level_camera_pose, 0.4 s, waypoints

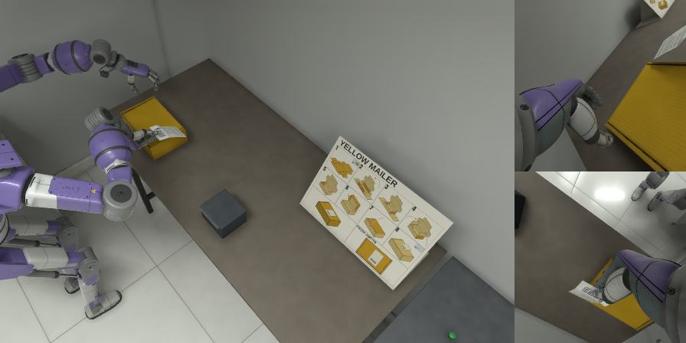R -370 1075 940, 74 33 59, -25 94 -21, 0, tips 15 39 124, 21 49 125, 4 51 125, -13 47 122. L -447 1089 1197, 8 100 2, -98 8 -18, 61, tips 15 -9 124, 21 -85 125, 4 -85 125, -13 -86 121. Base. Camera 2026, 0 81 59, 100 0 0
R407769485574533559475594479000t500500500i500500500m500500500r500500500 L388772549508600502402508482061t500500500i500500500m500500500r500500500 B500500500

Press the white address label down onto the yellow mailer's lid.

R394770513572539557470592476000t502518493i499491496m500496498 L388772549508600502402509482061i501501500m500501501
